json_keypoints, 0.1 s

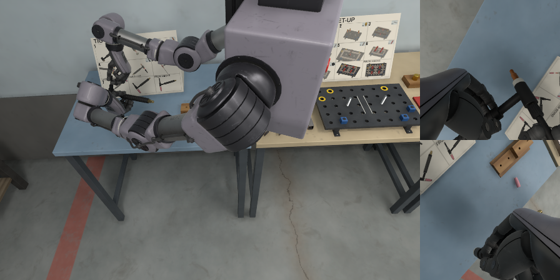R 683 -119 1122, 55 50 -67, -68 -20 -70, 3, tips 15 35 124, 21 54 125, 5 53 125, -12 43 56, -28 40 51. L 630 -93 1066, 5 -95 -30, -4 -30 95, 14, tips 15 -31 124, 22 -61 126, 5 -60 125, -12 -60 122, -30 -55 109. Base. Camera -70 531 1803, 29 -56 -78, -92 -38 -7
{"right": {"points": [617.2, -178.9, 1202.7, 690.9, -116.7, 1130.3, 675.0, -121.3, 1113.9], "thumb": [15.0, 34.9, 123.8], "index": [21.0, 53.7, 124.8], "middle": [5.0, 52.7, 124.7], "ring": [-11.8, 43.3, 55.5], "little": [-27.8, 40.2, 51.1]}, "left": {"points": [623.3, 20.7, 1102.4, 629.1, -98.7, 1082.6, 630.6, -88.3, 1049.9], "thumb": [15.4, -31.1, 123.9], "index": [21.6, -60.5, 125.5], "middle": [5.0, -60.3, 125.3], "ring": [-11.9, -59.9, 121.7], "little": [-29.8, -55.2, 109.3]}, "base": [0.0, 0.0, 0.000]}

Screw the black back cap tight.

{"right": {"points": [617.5, -180.1, 1201.8, 690.1, -117.0, 1129.4, 676.7, -121.2, 1115.1], "thumb": [15.5, 36.4, 123.3], "index": [21.0, 52.1, 124.3], "middle": [5.0, 51.7, 124.7], "ring": [-11.6, 43.3, 55.6], "little": [-27.5, 40.3, 51.0]}, "left": {"points": [623.3, 20.7, 1103.1, 629.3, -96.6, 1076.5, 630.1, -90.5, 1057.5], "thumb": [20.6, -68.0, 106.0], "index": [19.6, -36.5, 114.6], "middle": [5.0, -48.1, 119.3], "ring": [-12.9, -56.7, 120.5], "little": [-30.2, -55.0, 109.3]}}
